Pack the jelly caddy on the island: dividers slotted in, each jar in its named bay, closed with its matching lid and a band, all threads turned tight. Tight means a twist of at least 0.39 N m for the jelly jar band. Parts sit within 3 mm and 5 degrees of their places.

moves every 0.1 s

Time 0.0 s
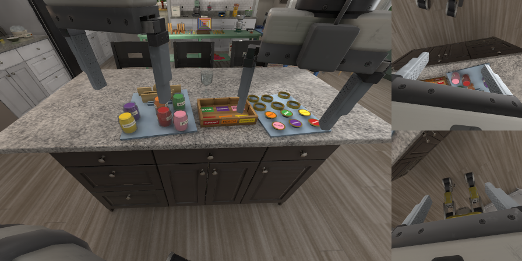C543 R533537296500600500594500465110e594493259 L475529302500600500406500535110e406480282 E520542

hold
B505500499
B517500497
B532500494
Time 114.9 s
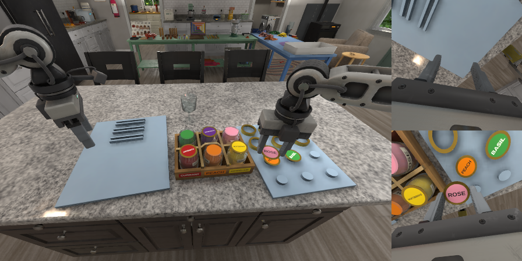C542 R554585319500600500599500483052e607524274 L428572321500600500552500415062e378525270 E509542

R467489537
R467495537
R467499537
R469500534
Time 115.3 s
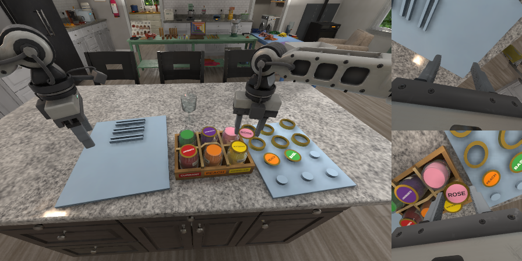C542 R538581337500600499599500483052e589523287 L428572321500600500552500415062e378525270 E509542

R477500526
R487500516
R495500508
hold
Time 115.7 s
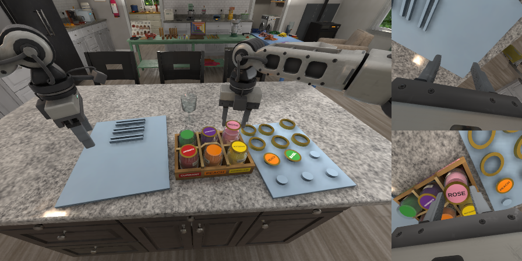C542 R531581345500600500599500483052e579524292 L428572321500600500552500415062e378525270 E509542

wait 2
R500500500
R500501500
R500504500
R500507500
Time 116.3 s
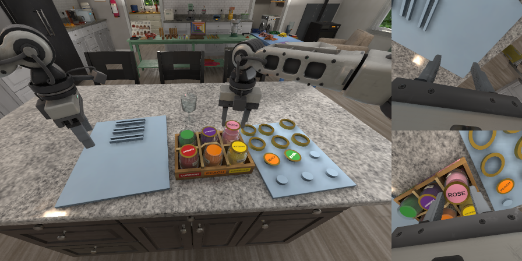C542 R531582345500600500599500483052e579524292 L428572321500600500552500415062e378525270 E509542

R500509500
R500509500
R500507500
R500505499
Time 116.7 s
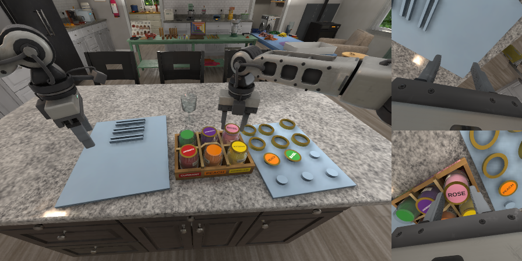C542 R531585345500600500599500483052e579526292 L428572321500600500552500415062e378525270 E509542

hold
R500501500500500500510
hold
hold
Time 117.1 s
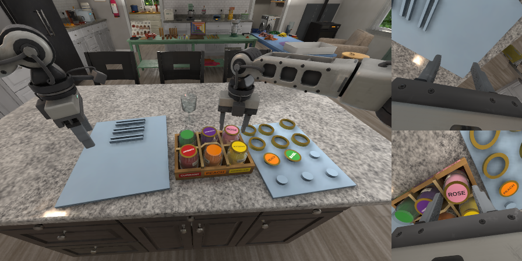C542 R531586345500600500599500483062e580526292 L428572321500600500552500415062e378525270 E509542

hold
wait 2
R501494500
R503488499500500500503
R513490496
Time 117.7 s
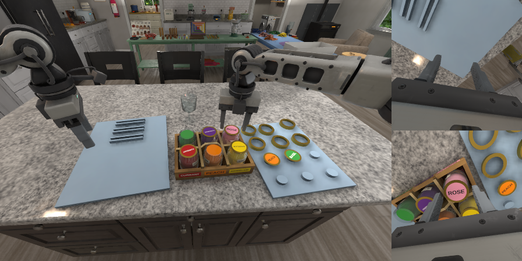C542 R532583345500600500599500483065e580525291 L428572321500600500552500415062e378525270 E509542

R525495493e522493490
R538499490
R546502486
R550507485
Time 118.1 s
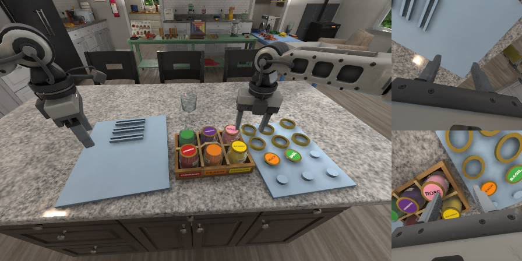C542 R547582340500600500599500483065e593523285 L428571321500600500552500415062e378525270 E509542

R550511486
R548515486
R547517486
R546517486
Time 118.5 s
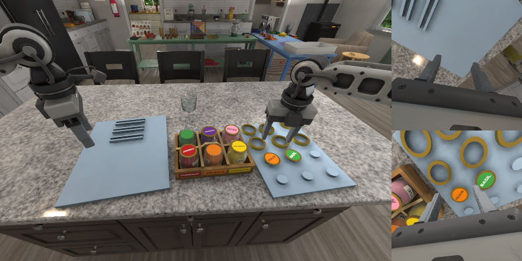C542 R568588334500600500599500483065e607527274 L428571321500600500552500415062e378525270 E509542

R543515487
R533511491
R521507494
R509504497
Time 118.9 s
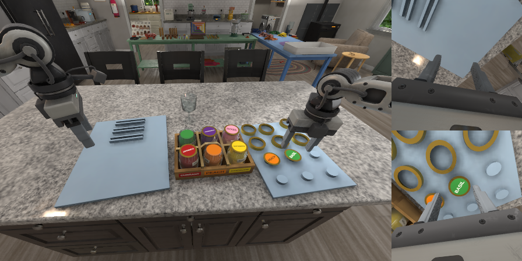C542 R582593330500600500599500483065e615529266 L428571321500600500552500415062e378525270 E509542

R503502499
R500500500
hold
hold
hold
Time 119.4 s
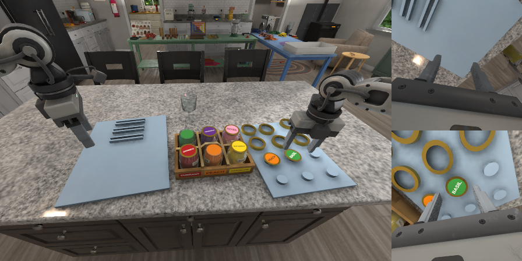C542 R583594330500600500599500483065e615529266 L428572321500600500552500415062e378525270 E509542

R500507500
R500515500e498502503
R500519500
R500517500
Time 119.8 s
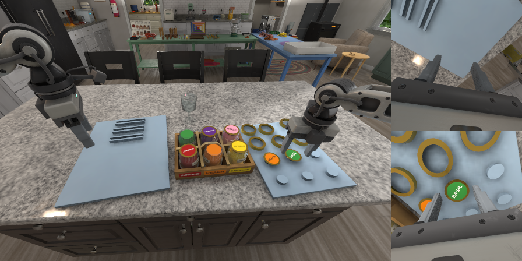C542 R583600330500600500599500483065e614530266 L428571321500600500552500415062e378525270 E509542

R500511500
hold
hold
R500500500500500500482
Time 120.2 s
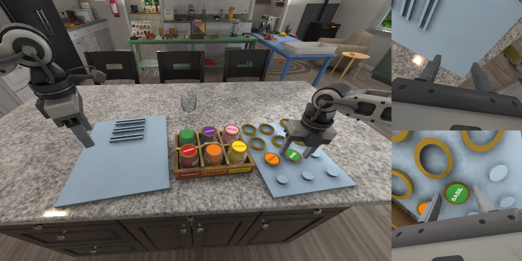C542 R583601330500600500599500483065e614531267 L428571321500600500552500415062e378525270 E509542

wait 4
R500500500500500500494
hold
hold
R499493500
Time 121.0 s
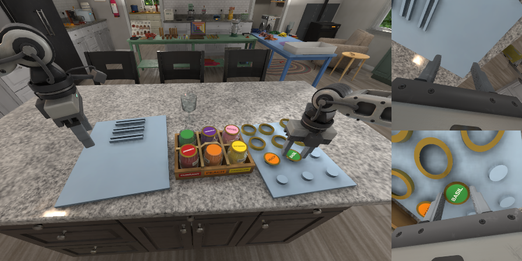C542 R583601330500600500599500483052e614532267 L428571321500600500552500415062e378525270 E509542

R496485500
R485481502
R472480504
R460479505
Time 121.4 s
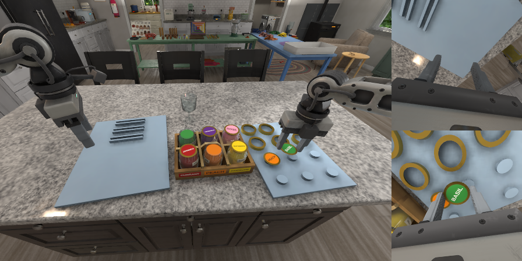C542 R576594331500600500599500483052e612529269 L428571321500600500552500415062e378525270 E509542

R454478506
R451479506
R451480506
R450483507e470489523
